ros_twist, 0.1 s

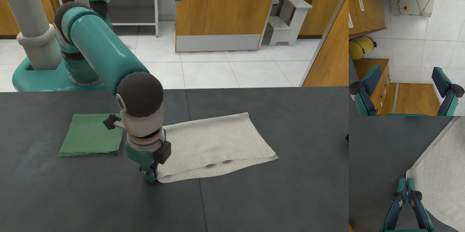R 338 -694 896, 2 2 -100, 55 83 3, 2. L 435 -53 1090, 0 0 -100, 0 100 0, 96. Camera 368 -983 1350, 5 73 -69, 100 -5 2

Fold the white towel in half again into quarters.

right_twist: {linear: {x: 0.037, y: 0.008, z: 0.092}, angular: {x: 0.00, y: 0.00, z: 0.00}}
right_gripper: {position: 0.000}
left_twist: {linear: {x: 0.000, y: 0.000, z: 0.000}, angular: {x: 0.00, y: 0.00, z: 0.00}}
left_gripper: {position: 0.096}
